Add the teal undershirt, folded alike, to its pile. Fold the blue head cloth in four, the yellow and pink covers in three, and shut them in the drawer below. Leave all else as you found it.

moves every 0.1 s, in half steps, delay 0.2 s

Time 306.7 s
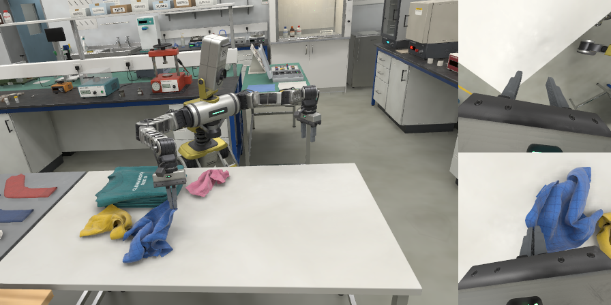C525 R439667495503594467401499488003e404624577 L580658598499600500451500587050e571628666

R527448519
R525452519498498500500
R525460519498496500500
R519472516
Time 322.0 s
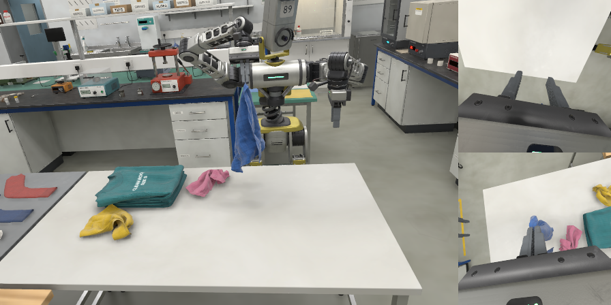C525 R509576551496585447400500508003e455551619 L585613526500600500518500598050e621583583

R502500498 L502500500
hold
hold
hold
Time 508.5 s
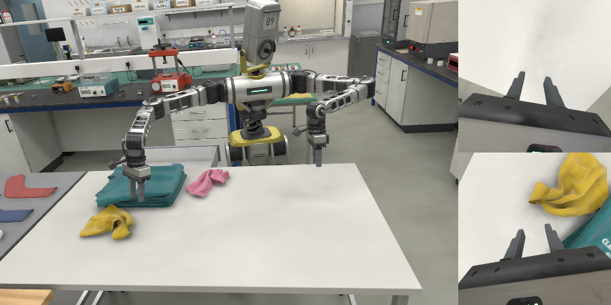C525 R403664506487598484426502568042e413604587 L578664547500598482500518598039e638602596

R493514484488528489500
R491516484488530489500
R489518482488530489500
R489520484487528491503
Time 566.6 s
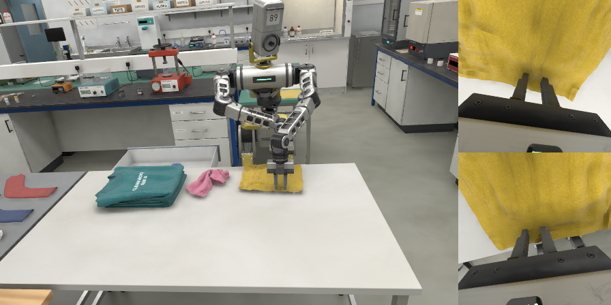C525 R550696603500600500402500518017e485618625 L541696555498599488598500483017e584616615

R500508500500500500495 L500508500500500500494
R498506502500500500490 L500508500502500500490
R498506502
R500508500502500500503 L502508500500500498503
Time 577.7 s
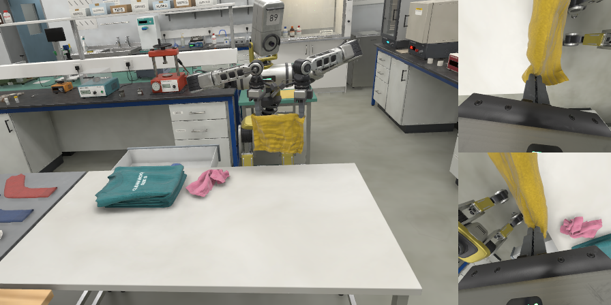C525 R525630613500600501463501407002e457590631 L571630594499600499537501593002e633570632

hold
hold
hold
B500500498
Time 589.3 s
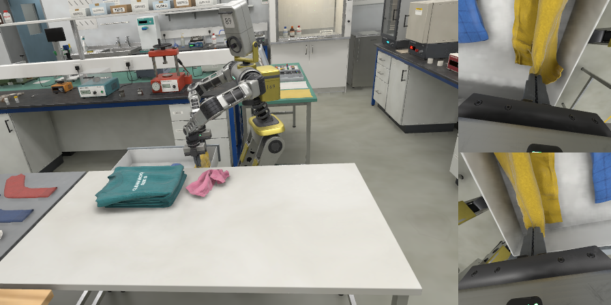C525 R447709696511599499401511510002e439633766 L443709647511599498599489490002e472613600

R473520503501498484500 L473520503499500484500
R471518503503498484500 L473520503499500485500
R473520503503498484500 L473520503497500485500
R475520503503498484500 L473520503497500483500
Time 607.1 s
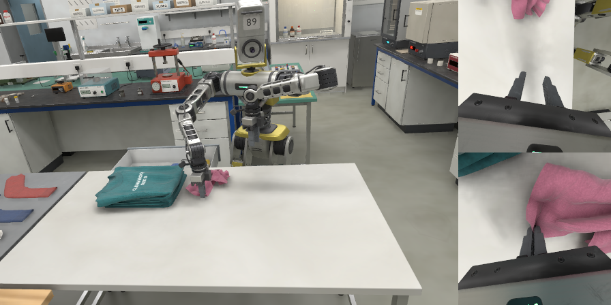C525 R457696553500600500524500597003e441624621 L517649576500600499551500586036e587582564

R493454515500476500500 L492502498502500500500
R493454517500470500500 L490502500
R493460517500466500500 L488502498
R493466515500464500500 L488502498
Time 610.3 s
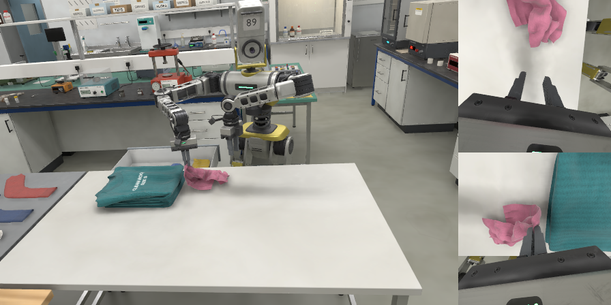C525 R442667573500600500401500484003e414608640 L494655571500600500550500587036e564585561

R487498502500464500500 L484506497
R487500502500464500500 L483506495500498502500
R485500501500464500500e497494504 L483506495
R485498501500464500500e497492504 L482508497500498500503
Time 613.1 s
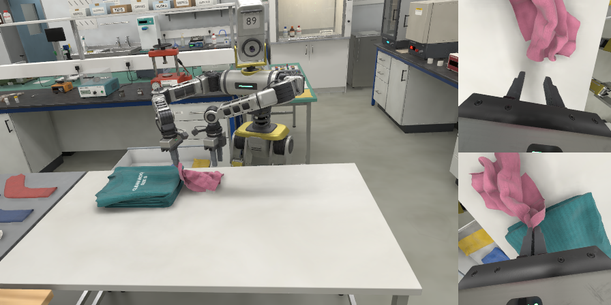C525 R430665575508600497465500407003e409608647 L475665566500600500545500589039e544592564

R501496504491500474500 L450552484500496502500
R501496504490500476500 L454554485498496502500
R499498504492500478500 L458552488498496500500
R501496504493500482500 L465546491
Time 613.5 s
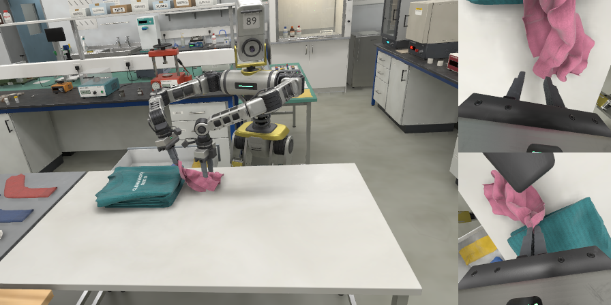C525 R430664576528595489464500407003e405612654 L462677562500600500541500591039e530604571

R501498504494500487500 L475536493500498502500
R502498502496498489500 L483524495500498502500
L491512496
hold
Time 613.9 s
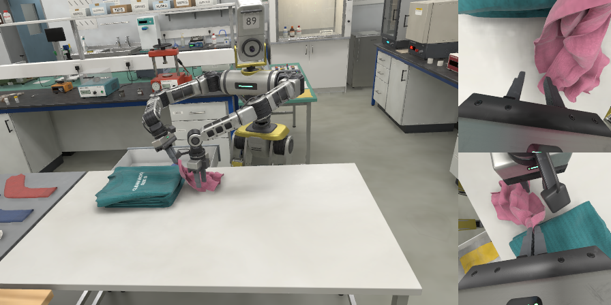C525 R430663577539591485464500407003e404614657 L456686561500600500539500592039e523610576

hold
hold
L500508500
L500518500
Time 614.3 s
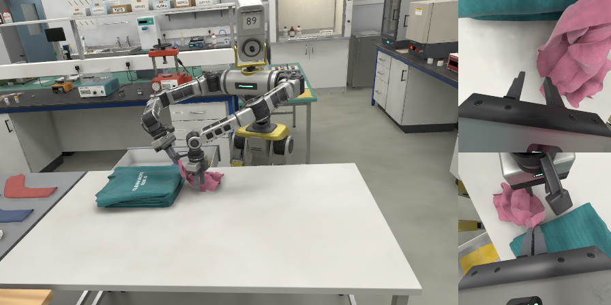C525 R431663577541590484465500406003e404614658 L455687560500600500539500592039e522612578

L500528502
L500530502
L501522506
L502514513
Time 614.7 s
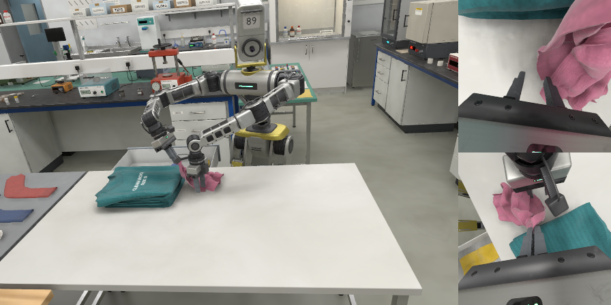C525 R430663577541590484465500406003e404614658 L455692561500600500539500592039e521614579

L501508515
L501506515
L500502508
hold
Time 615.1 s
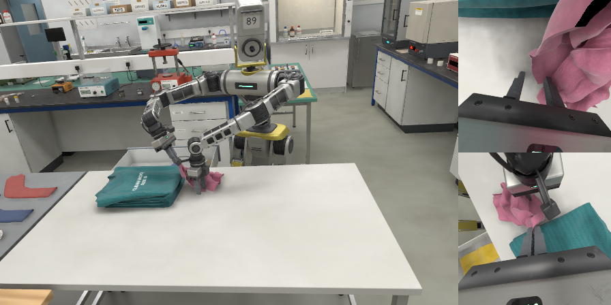C525 R431663577541590484465500406003e404614658 L455695563500600500539500592039e521615579

hold
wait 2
L500502500
L500504500
L500506502
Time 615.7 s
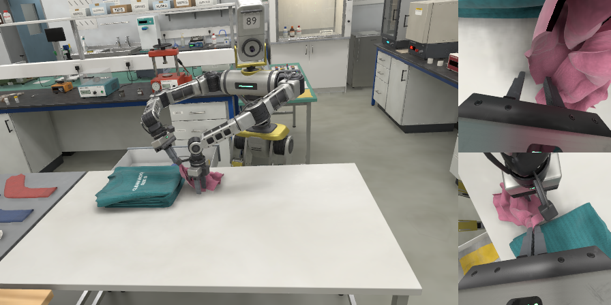C525 R431663577541590484465500406003e404614658 L455695564500600500539500592039e521615579

L500508500
L500508500
L500508500
L500508500500500500494
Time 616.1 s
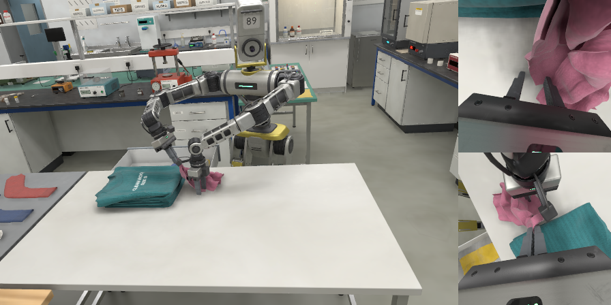C525 R431663577541590484465500406003e404614658 L455695564500600500539500592039e521616579

L500506500
hold
hold
L500506500498500500494
hold
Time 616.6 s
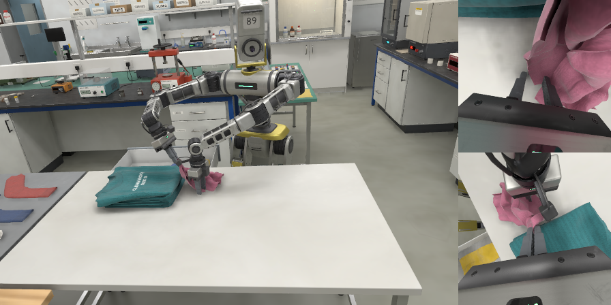C525 R431663577541590484465500406003e404614658 L455696564500600500539500592033e521616579

L500506498498500500490
L500506498500500500490
L500506498500500500503
hold
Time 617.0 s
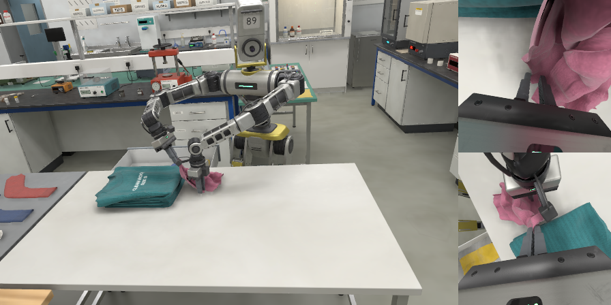C525 R431663577541590484465500406003e404614658 L455696564500600500539500592017e521616579

L502506500498500500490
L502506502498500500490
L500506500500500500503
hold
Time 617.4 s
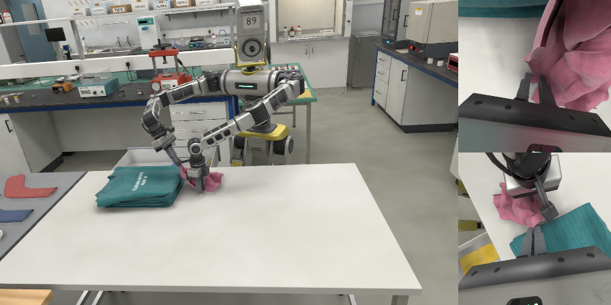C525 R431663577541590484465500406003e404614658 L455696564500600500538500592010e521616579

L500506500500500500493
L500506500500500500493
hold
L502504500500500500505
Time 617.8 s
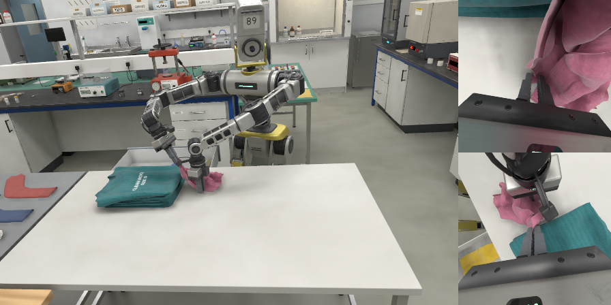C525 R431663577541590484465500406003e404614658 L455696564500600500538500592004e521616580

L502504500498500500495
L500506500
hold
hold
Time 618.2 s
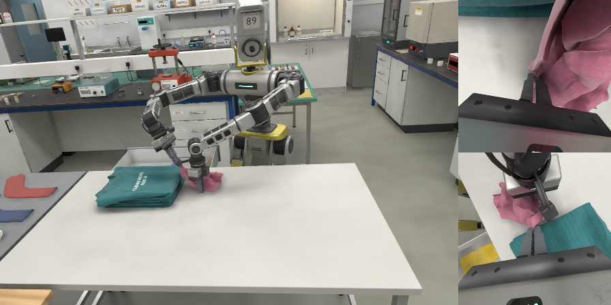C525 R431663577541590484465500406003e404614658 L455696564500600500538500592002e521616579

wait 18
L502498498
L503488494502502500500
L504474491
L505464487500504502500
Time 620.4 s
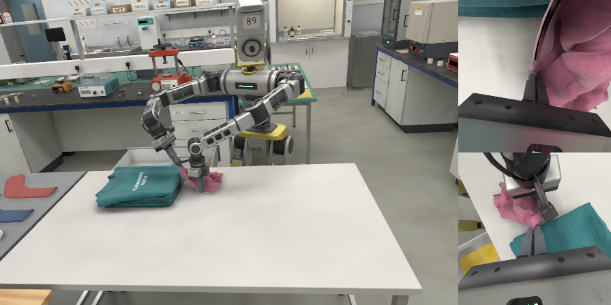C525 R430663577541590484465500406003e404614658 L455695563500600500538500592001e521615579

L507464487500504502500
L509470487502504500500
L508480489
L506486491500502500500
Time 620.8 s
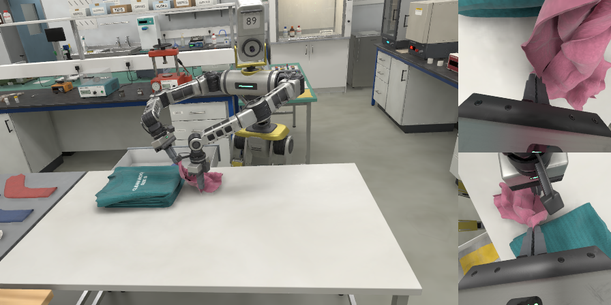C525 R431663577541590484465500406003e404614658 L456689561499600500540500591001e524612576

hold
L502498498
hold
hold
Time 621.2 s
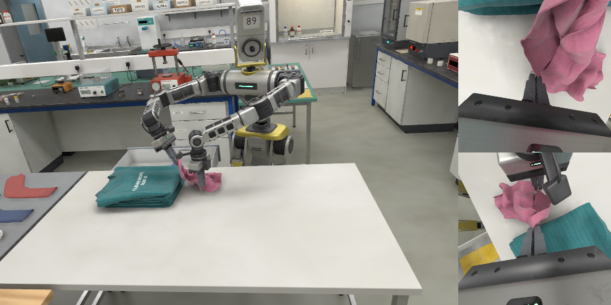C525 R430663577541590484465500406003e404614658 L458686559499600500542500591001e525610574

R500500502500502502500 L507486495500504500500
R501498504501506504500 L514470491500508500500
R505492507503508505500 L523450486500514500500
R506486509503508507500 L529438485500518498500
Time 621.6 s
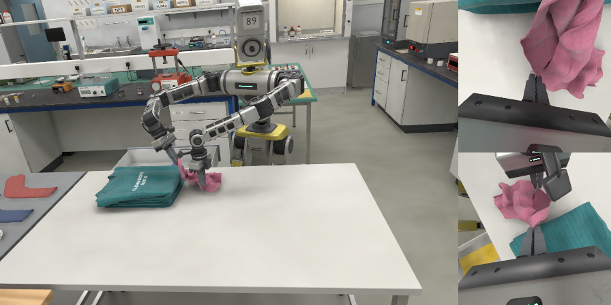C525 R430663577540590484464500407003e404614658 L459683559499600500544500590001e526609574

R508480512502508509500 L530430483500518498500
R508476510504510509500 L529430487500518500500
R510472510505510507500 L528430491500518500500
R512470511505510507500e495472503 L528430493500518498500
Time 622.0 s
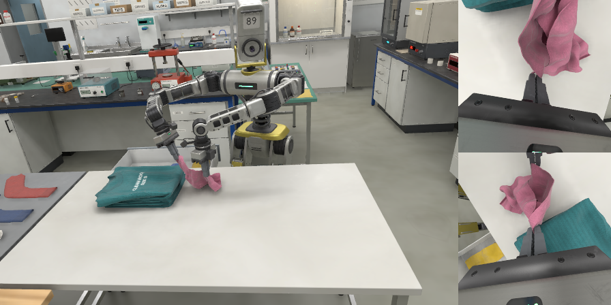C525 R432660579534593483457499409003e403612660 L464670555500600500554500584001e533601569

R512462512506512509500e498472498 L527430495500518498500
R514452513508512512500e501474494 L527428497500518500500
R520444514508512512500e502466490 L525426497500518500500
R522440514506514511500 L525430499500518500500
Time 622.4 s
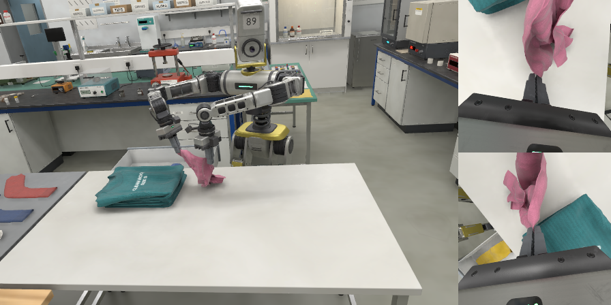C525 R434652582527595485450500414003e403607660 L470655554500600500565500576001e540592566

R520434514506514509500 L521428498500516500500
R520430514508512510500 L521426498500516500500
R518430512508512510500 L518426500500516500500
R518432512508512510500 L516428499500514500500
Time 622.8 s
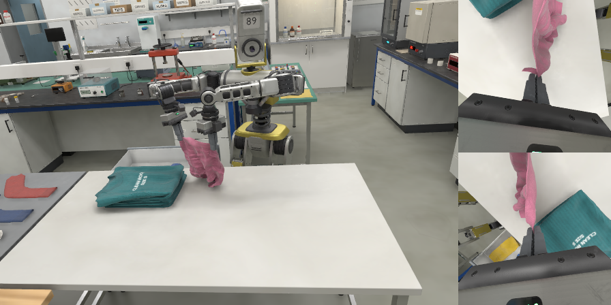C525 R439637585516598488441500419003e404598657 L476637554500600500575500566001e547582565

R516432511507512507500 L514428501500512498500
R516430511507510507500e515454485 L514428503500512498500
R514434511507508507500 L511434504500510500500
R513440509505508505500 L509444504500508500500
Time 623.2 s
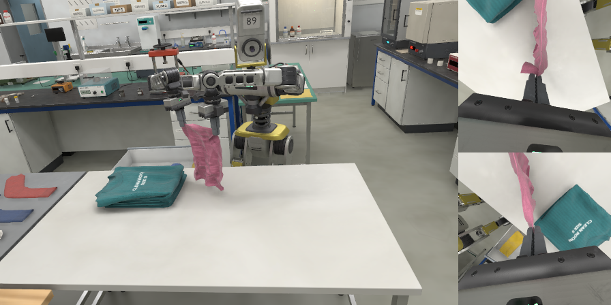C525 R442624587510599492435500424003e406592654 L479623554500600500581500559001e549577566

R509456506504506503500 L506458501500506500500
R505470505502504502500e509472498 L502472500500506500500
R502484502502502502500e506478501 L502486502
L502494502
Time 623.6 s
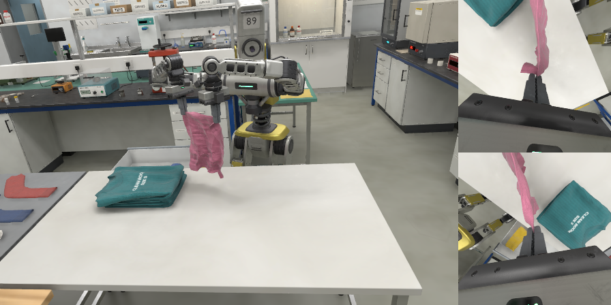C525 R445613589506600494431500427003e409584651 L481612554500600500584500554001e550572568

L500500500
hold
R500500500500502500500
hold
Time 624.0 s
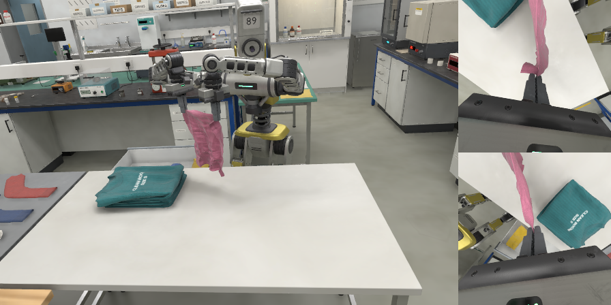C525 R445611589505600495431500428003e410581651 L481611554500600500585500553001e550571569

hold
hold
hold
hold
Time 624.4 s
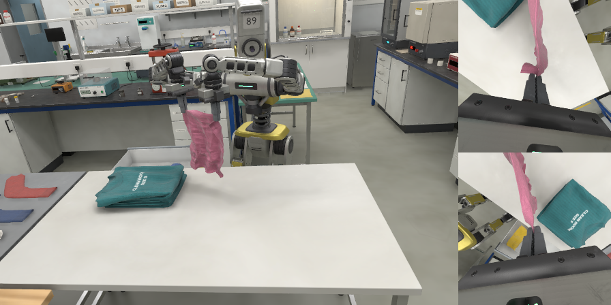C525 R445611589505600495430500428003e410581651 L481611554500600500585500553001e550571569

hold
hold
hold
hold
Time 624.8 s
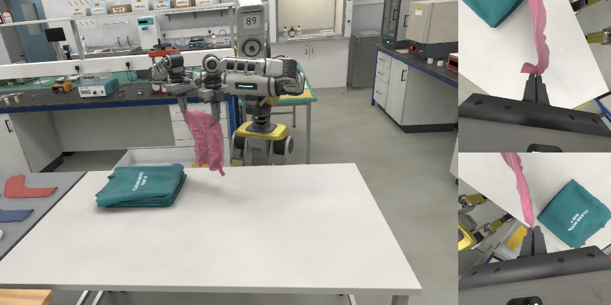C525 R445611589505600495430500428003e410581651 L481611554500600500585500553001e550571569

hold
hold
hold
hold
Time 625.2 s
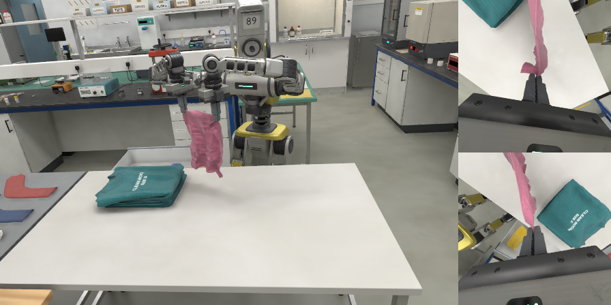C525 R445611589505600495430500428003e410581651 L481611554500600500585500553001e550571569

hold
hold
hold
hold
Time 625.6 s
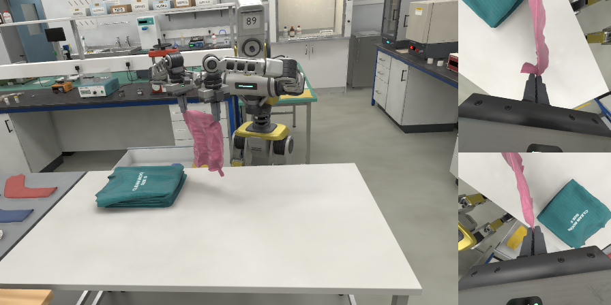C525 R445611589505600495430500428003e410581651 L481611554500600500585500553001e550571569

hold
hold
hold
hold
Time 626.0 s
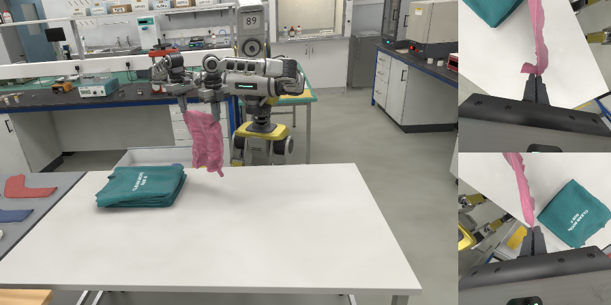C525 R445611589505600495430500428003e410581651 L481611554500600500585500553001e550571569

hold
hold
hold
hold
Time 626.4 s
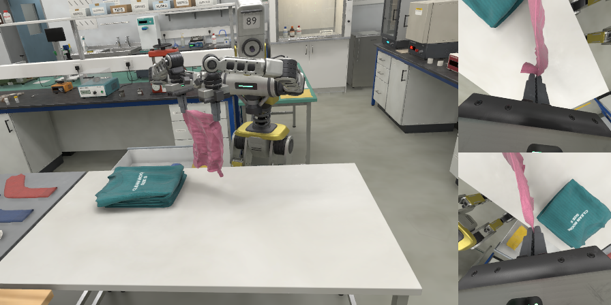C525 R445611589505600495430500428003e410581651 L481611554500600500585500553001e550571569

hold
hold
hold
hold
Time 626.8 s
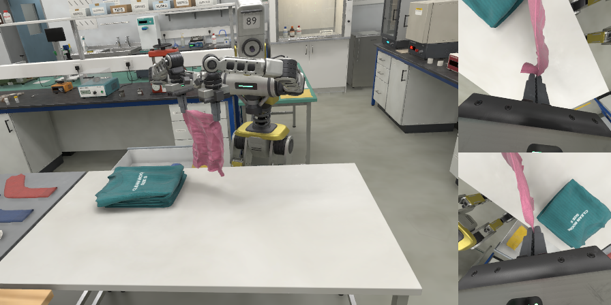C525 R445611589505600495430500428003e410581651 L481611554500600500585500553001e550571569

hold
hold
R497500504 L503500496500498500500
R495500505e498490510 L505500493500494500500
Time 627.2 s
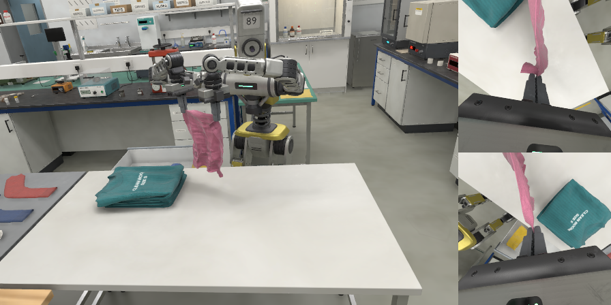C525 R445611589505600495430500428003e410581651 L481611554500600500585500553001e550571569

R493500507e497486516 L508500491500494500500
R493498507e497488516 L510500492500494500500
R492500509 L510500492500494498500
R492500509 L508500491500494498500
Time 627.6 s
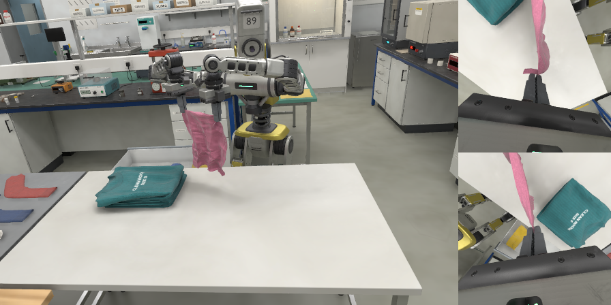C525 R444611590505600495430500428003e409580653 L482611553500600500583500556001e551571568

L505500493
L503500496500498500500
hold
hold
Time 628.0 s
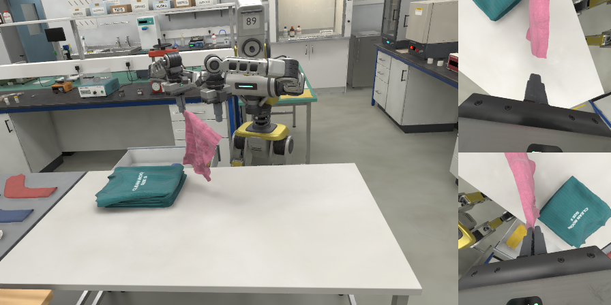C525 R443611591505600495430500428003e408579655 L483611552500600500581500559000e552571568

hold
R500500500 L500500500
hold
hold
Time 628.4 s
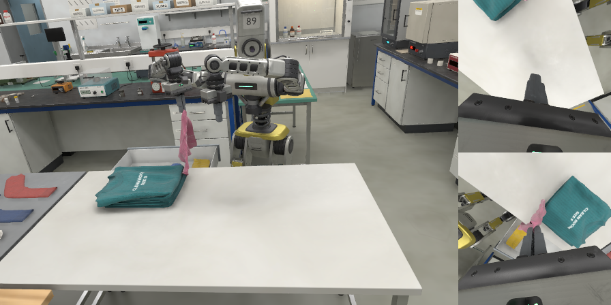C525 R443611591505600495430500428003e409579655 L483611552500600500581500559000e552571568

hold
hold
hold
hold
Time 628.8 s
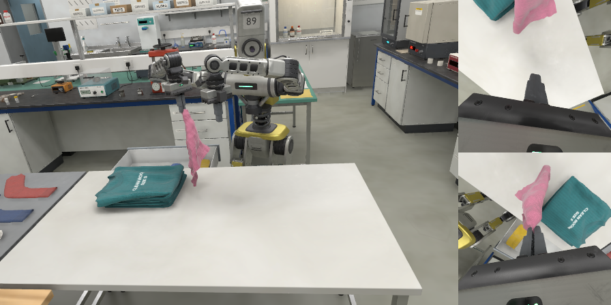C525 R443611591505600495430500428003e409579655 L483611552500600500581500559000e552571568

hold
hold
hold
hold
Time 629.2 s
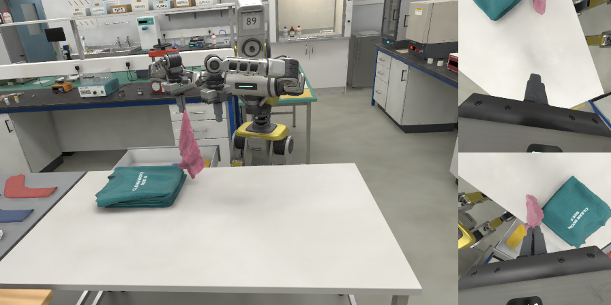C525 R443611591505600495430500428003e409579655 L483611552500600500581500559000e552571568

hold
hold
hold
hold
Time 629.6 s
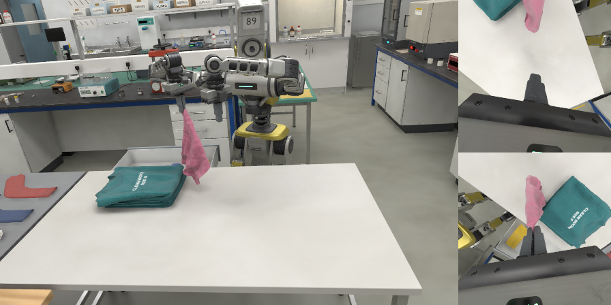C525 R443611591505600495430500428003e409579655 L483611552500600500581500559000e552571568

hold
hold
hold
hold
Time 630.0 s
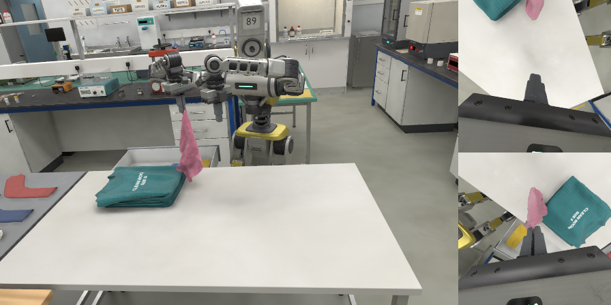C525 R443611591505600495430500428003e409579655 L483611552500600500581500559000e552571568

hold
hold
hold
hold
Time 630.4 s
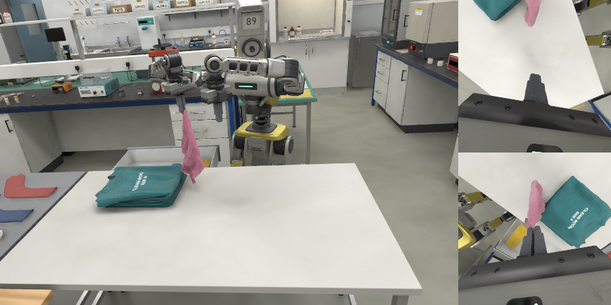C525 R443611591505600495430500428003e409579655 L483611552500600500581500559000e552571568

hold
hold
hold
hold
